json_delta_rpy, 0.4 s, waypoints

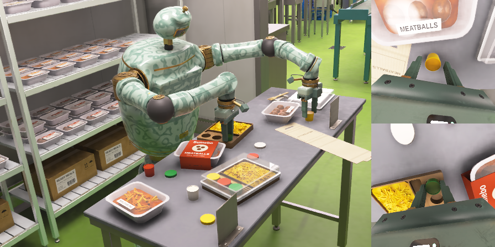R 456 -73 39, -1 0 -100, 14 -99 0, 35. L 613 295 36, 0 1 -100, 16 99 1, 55. Base. Camera 1342 -1268 721, -62 68 -38, 76 65 -9

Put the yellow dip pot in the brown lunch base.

{"right": {"position": {"x": -0.1, "y": 0.0, "z": 0.4}, "rotation": {"roll": 0.5, "pitch": -0.6, "yaw": 0.3}, "grip": 0.45}, "left": {"position": {"x": 0.0, "y": -0.1, "z": 0.2}, "rotation": {"roll": -0.5, "pitch": -0.1, "yaw": 0.0}, "grip": 0.29}, "base": {"forward": 0.3, "left": -0.1, "turn_left": 0.0}}
